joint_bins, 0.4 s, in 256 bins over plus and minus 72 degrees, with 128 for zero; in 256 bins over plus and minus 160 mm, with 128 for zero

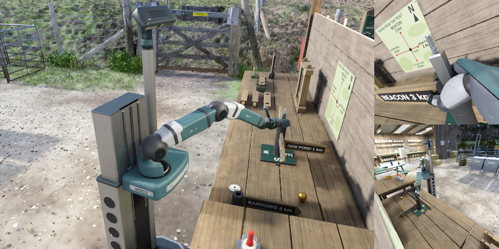R joints -59 68 52 -10 75, 480 772 207, -14 90 -41, 99 15 -1, 16, tips 16 33 123, 21 67 124, 5 61 125. Torso joints 568. Base. Camera 610 -839 931, -38 81 -44, 90 43 1

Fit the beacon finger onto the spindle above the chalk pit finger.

128 122 132 130 128 177 127 110 129 128 152 129 127 147 128 128 128 128 128
